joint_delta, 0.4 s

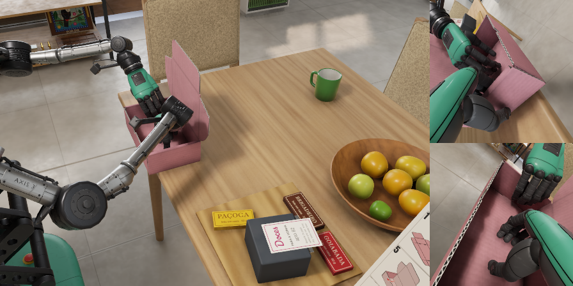R joints 55 22 -43 78 71 -76 -51, 550 -37 773, 1 1 -100, 11 99 1, 41, tips 15 20 125, 21 76 126, 4 75 125, -13 75 122, -28 78 109. L joints 45 32 -33 88 77 -72 -73, 558 109 784, 27 -10 -96, 6 99 -9, 6, tips 15 -37 123, 20 -58 125, 4 -58 125, -13 -58 122, -28 -59 110. Torso joints 199. Base. Camera 254 -929 1591, 35 67 -65, 90 -43 3

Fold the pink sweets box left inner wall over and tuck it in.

R496500497495495505498505t503495500i500501499m500500500l500500500 L481522477584404559547509t500506500i499493500m500493500r500493500l501493500 B500500500
